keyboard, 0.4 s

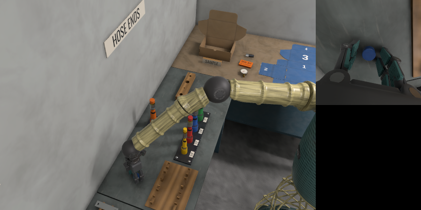R -170 1366 811, 1 100 -1, 53 -1 -85, 54. Base. Camera 1388, -3 72 69, 100 4 0

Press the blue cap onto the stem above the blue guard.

> f2
